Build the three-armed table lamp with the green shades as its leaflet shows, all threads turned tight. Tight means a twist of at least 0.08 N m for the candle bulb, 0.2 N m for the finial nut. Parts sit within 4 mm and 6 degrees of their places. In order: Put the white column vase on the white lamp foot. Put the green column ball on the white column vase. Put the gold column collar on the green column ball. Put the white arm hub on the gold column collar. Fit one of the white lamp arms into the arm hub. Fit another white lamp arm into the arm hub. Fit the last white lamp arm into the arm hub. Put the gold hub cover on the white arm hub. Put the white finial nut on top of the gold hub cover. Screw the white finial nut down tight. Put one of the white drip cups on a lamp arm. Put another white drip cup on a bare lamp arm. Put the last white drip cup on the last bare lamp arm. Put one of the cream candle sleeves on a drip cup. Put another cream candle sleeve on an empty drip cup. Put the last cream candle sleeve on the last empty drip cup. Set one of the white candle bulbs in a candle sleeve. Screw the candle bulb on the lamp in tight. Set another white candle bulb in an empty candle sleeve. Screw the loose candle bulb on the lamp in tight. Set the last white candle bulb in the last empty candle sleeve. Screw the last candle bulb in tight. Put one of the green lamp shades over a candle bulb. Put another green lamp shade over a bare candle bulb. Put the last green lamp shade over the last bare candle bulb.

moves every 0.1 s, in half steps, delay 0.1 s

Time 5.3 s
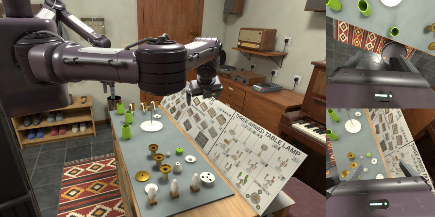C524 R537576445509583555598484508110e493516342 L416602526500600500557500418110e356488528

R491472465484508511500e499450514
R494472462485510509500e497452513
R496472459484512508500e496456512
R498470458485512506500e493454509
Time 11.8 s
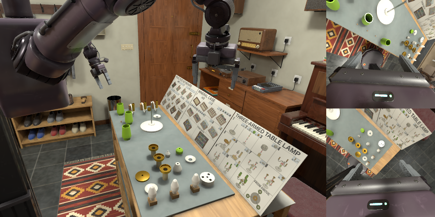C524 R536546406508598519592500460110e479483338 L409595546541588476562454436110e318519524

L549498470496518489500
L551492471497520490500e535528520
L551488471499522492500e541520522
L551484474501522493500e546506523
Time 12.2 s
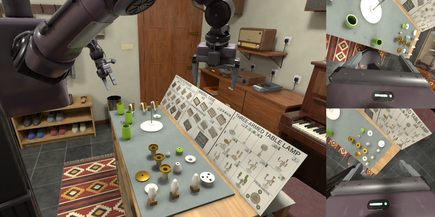C524 R536546406508598519592500460110e479483338 L421593540542584467548448429110e325525528

L545482474502522494500e546500523
L543478480506524495500e548492523
L538476484508524496500e548486517
L535472487508522496500e546480516
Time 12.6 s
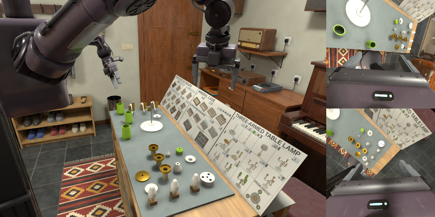C524 R537546406508598519592500460110e479483338 L431588536539584463532450420110e335523532

R497502498 L530472491508520499500e546474516
L526470495510518500500e543468513
L521468499513518500500e543468506
L516466505514518501500e539462505
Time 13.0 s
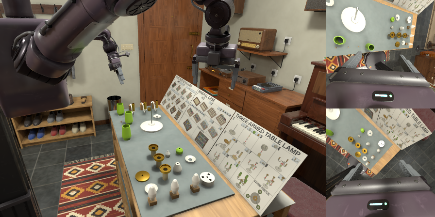C524 R537546406508598519592500460110e479483338 L437582535534587464519456412110e343517534

L514466508516516502500e536456503
L510464513516514502500e533456500
L506462515516512502500e528452497
L504462518516510502500e525452494
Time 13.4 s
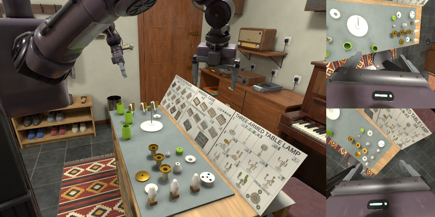C524 R537546406508598519592500460110e479483337 L440573538529591471510467406110e348508534

L498460522518508504500e523456493
L496460522516506505500e520454490
L494460523515506504500e519456489
L493462525515504504500e515456487
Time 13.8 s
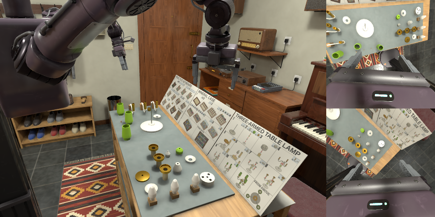C524 R537546406508598519592500460110e479483337 L440564543525595481505479402110e351498532

L492464524515504504500e514458485
L490462523513502503500e511462486
L488464521512502501500e508464486
L487466520512502501500e507466485
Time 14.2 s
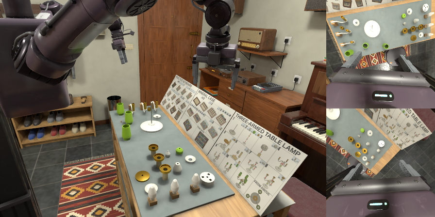C524 R537546406508598519592500460110e479483337 L438556549523597490504489401110e352491529

L486470517512500501500e507470485
L488474516510500503500e507474488
L489476514509500502500e509476489
L491480511507498501500e507480491
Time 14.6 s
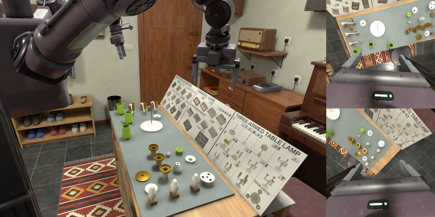C524 R537546406508598519592500460110e479483337 L436549553521598498503497400110e351485527

L491484508504498501500e507484491
L491488505504500501500
L493492502
hold
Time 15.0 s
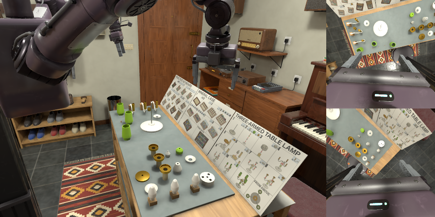C524 R537546405508598519592500460110e479483338 L435546554521598501504500400110e351483525

hold
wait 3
L494502498
hold
L495502496
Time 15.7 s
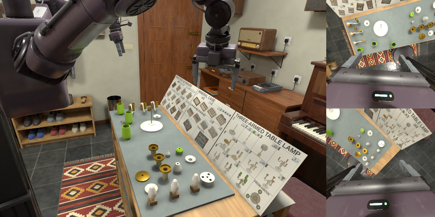C524 R537546406508598519592500460110e479483338 L434546555521598501504500400110e350484526

L497502498
hold
hold
R497506498 L497506498
R497516498e501510508 L497518498e510510497
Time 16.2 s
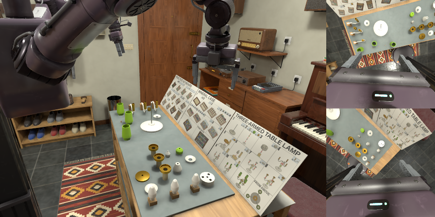C524 R537546406508598519592500460110e479483337 L434546554521598501504500400110e350484526

R498530499e501524511 L498530499e510524497
R498540499e503534510 L498540499e510534497
R498550499e504540508 L498548499e507540501
R497554498e504542505 L497552498e506544502
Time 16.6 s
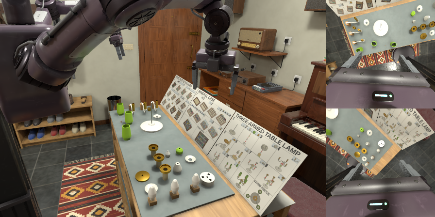C524 R537553406508598519592500460110e479491338 L434554554521598501504500400110e350492526

R497546498e502540507 L497546498e507540501
R497542498e504538508 L497544498e508538499
R497540498e503536510 L497540498e508536499
R497540498e503536510 L497540498e508536499
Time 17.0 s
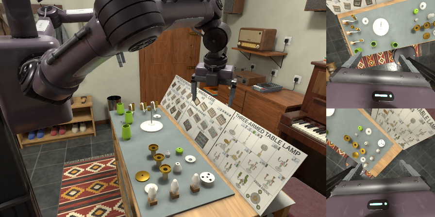C524 R537564405508598519592500460110e479501337 L434564554521598501504500400110e350501526

R496540499e503536510 L498540499e510536497
R497544500e504538508 L498544499e510538500
R498540499e503536510 L498540499e508536499
R497540498e501536508 L497538498e508536499
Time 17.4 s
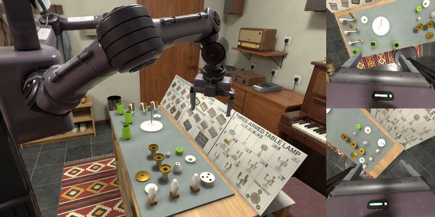C524 R537573406508598519592500460110e480510337 L434573554521598501504500400110e350510526

R497542498e501538508 L497540498e508538499
R497542498e501538508 L497544498e508538499
R498540499e503536510 L498542499e508536499
R498534499e501532511 L498532499e510532497
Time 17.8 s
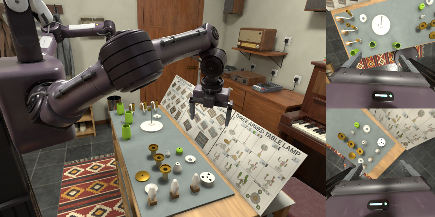C524 R536582405508598519592500460110e479519337 L434582554521598501504500400110e350519526

R498522499e500524510 L497520498e511524496
R497508498 L497508498
hold
hold
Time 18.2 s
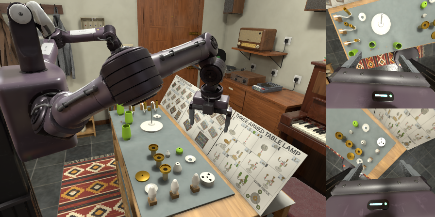C524 R537585405508598519592500460110e479522338 L434585554521598501504500400110e350523525

hold
hold
B500501500
B501506497
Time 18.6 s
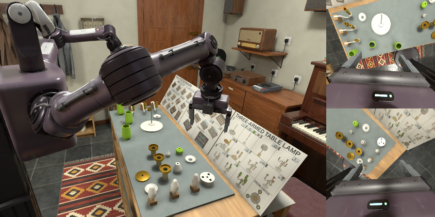C524 R537585405508598519592500460110e479522338 L434585554521598501504500400110e350523526

B503515493
B505525489
B507535485
B509543481
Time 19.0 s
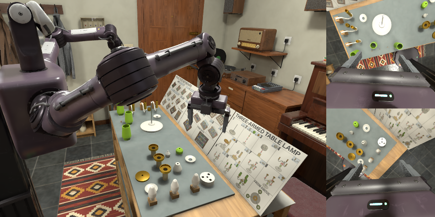C524 R534586408509598519591500458110e473522344 L435585559521598501501500400110e350523536

B510549478
B511554476
B512557474
B513559473
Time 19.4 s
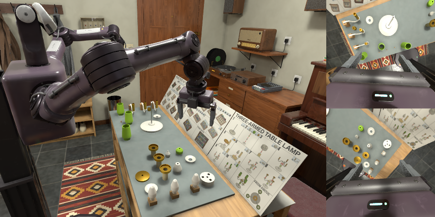C524 R524585419510598518587500451110e459522359 L437585577521598499494500400110e351523560

B513559474
B512557475
B511553476
B510548479
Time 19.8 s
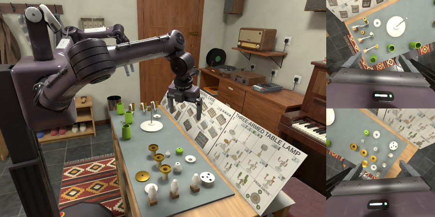C524 R516585432512598517583500445110e446522377 L441586597521598497486500401110e354523585

B508541482
B506533485
B505524489
B503514494
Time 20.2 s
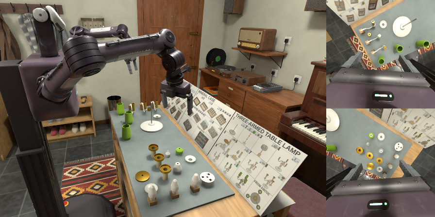C524 R510585441512598516580500440110e438522388 L444586609520598496481500402110e356523601

L499500494
hold
hold
hold
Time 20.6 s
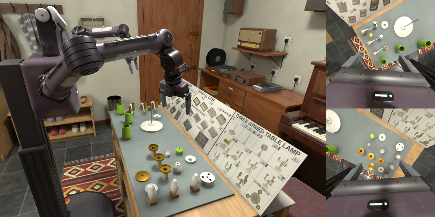C524 R510586441512598517580500440110e438522389 L445585610520598496480500402110e357523602

hold
R496516499500500500460
R496536492501498498460 L497502500
R497562488502496497460
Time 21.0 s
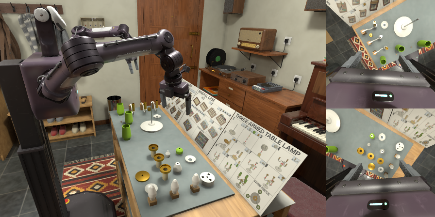C524 R509588441513598517580500440110e438524387 L445586611520598496481500402110e357523602

R499582489504492498461
R500596490504492498500e514560475
R502602494505492496500e515574474
R502602494505492496500e510566480
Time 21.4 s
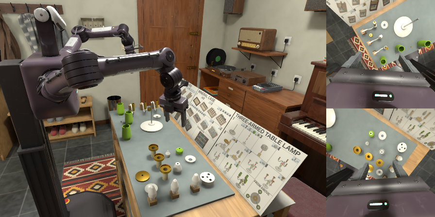C524 R510606439513597520583500444067e440537381 L445585610520598496481500402110e357522602

R502600497505492496500e508560486
R501600498506492495500e507556491
R501600498506490495500e508548496
R504600501505490496500e513538505
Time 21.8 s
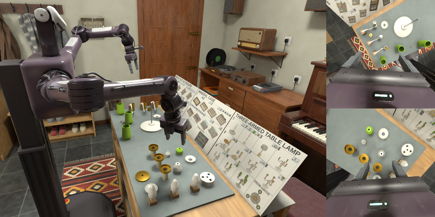C524 R511629439514596525587500450067e441550378 L445585610520598496481500402110e356523602

R505600504505492496500e515534509
R505590506505492496500e517530514
R505578509505494496500e519520518
R504560511502496497500
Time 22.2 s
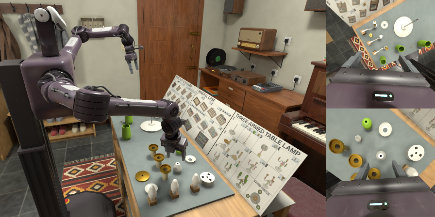C524 R512649440514594530590500456067e445556381 L445585610520598496481500402110e357523602

R503540510
R499520507501500498500
R499506502
hold
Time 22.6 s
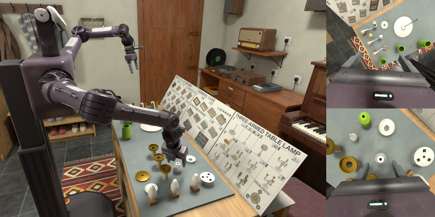C524 R513657441515594531590500457067e446558382 L445586610520598496481500402110e356523602

hold
hold
hold
R500500500
hold
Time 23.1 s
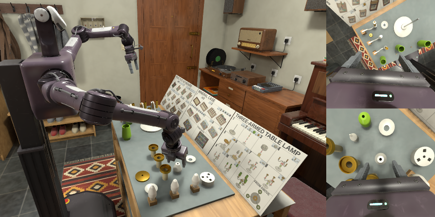C524 R513657441515594531590500457067e446558383 L445585610520598496481500402110e357523602

R498500499
hold
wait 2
R500518503
R502534507
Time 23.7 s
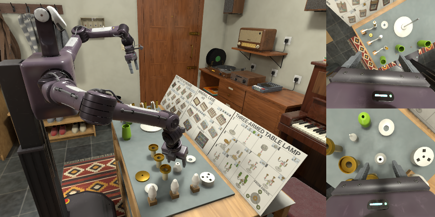C524 R514657441515594531590500457067e447559383 L445585610520598496481500402110e357523602

R503546512
R506548515
R505542514
R503530510
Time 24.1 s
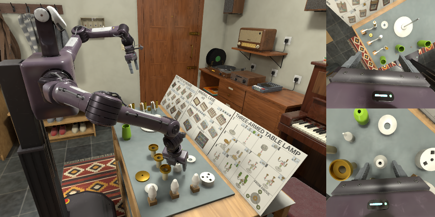C524 R515667444515594531590500457067e451562388 L445585610520598496481500402110e357523602

R499516504
hold
hold
R498502499500498500460
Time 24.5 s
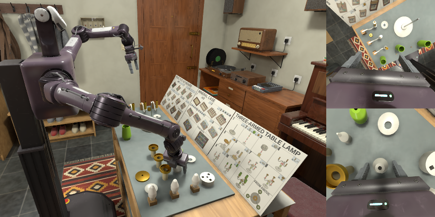C524 R515670445515594531590500457067e451563389 L445585610520598496481500402110e356523602

R498502499500498500460
R497502500500500500460
hold
R498500499
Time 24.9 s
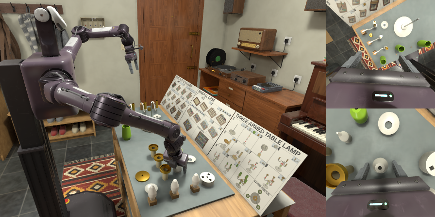C524 R515670445515594531590500457059e451563389 L445585610520598496481500402110e356523602

R498500499500500500460
R498500499500500500490
R499500502500500500490
R499498502500500500490
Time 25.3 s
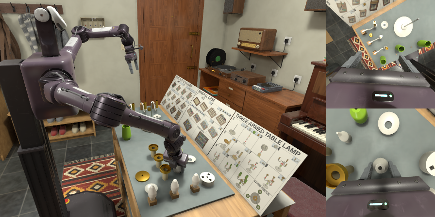C524 R515670445514594531590500457045e451563389 L445585610520598496481500402110e356523602

R495484509
R491468521
R483458545500498500500e507478508
R475454564500496500500e512474514
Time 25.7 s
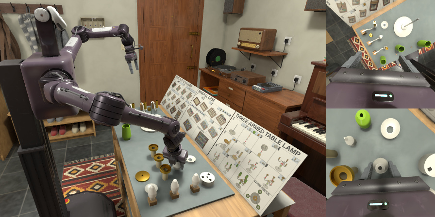C524 R513664450514594531591500458045e451561389 L445585610520598496481500402110e356523602

R471454579500494500500
R470454583500494500500
R471454586500494500500
R468456587500494500500
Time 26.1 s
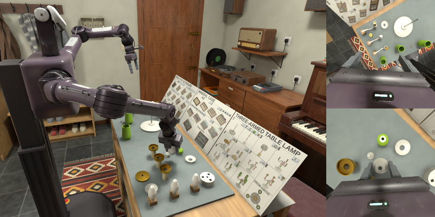C524 R507654468513594531592500462045e455557394 L445586610520598496481500402110e356522602

R468456587500492500500e523478546
R468458587500492500500e523476551
R468458587500494500500e523478556
R468458587500494500500e521482557
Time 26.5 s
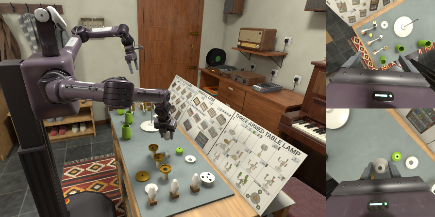C524 R501644488512594532594500466045e459553404 L445585610520598496481500402110e356523602

R468460587500494500500e519482560
R468460587502494501500e516480564
R469460585502492501500e514480567
R470458588501492498500e510478571
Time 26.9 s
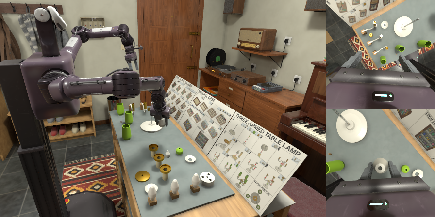C524 R494635508509594533596500471045e463549417 L445585610520598496481500402110e356522602

R468462587501494498500
R468462587500494500500
R469462585500494500500
R468462587501494498500
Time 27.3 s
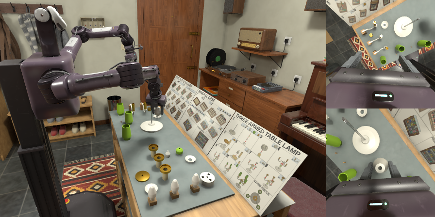C524 R487626527508594533597500476045e463545434 L445586610520598496481500402110e356523602

R468464587501494498500e488478584
R468464587500494500500
R469468585500494500500
R471474576503494500500
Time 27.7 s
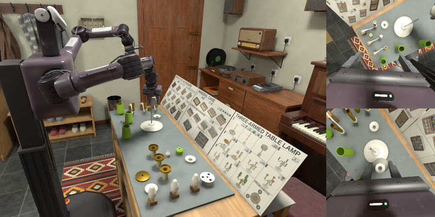C524 R480618547507594533598500480045e460542452 L445586610520598496481500402110e356523602

R476486560
R484498540
R492510519500500500500
R498518503
